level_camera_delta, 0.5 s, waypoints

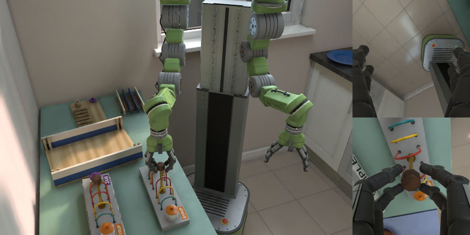R -68 816 912, 0 100 0, 100 0 10, 25, tips 18 -20 147, 18 21 147, -18 21 146, -18 -21 147. L 424 847 969, 0 100 0, -93 0 36, 126, tips 18 74 147, 18 -74 147, -18 -74 147, -18 74 147. Base. Camera 974, -1 55 84, 100 1 0

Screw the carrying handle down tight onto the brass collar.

R500500500500377499499t500499500i500500500m500500500r500500500 L500500500500500500500 B500500500
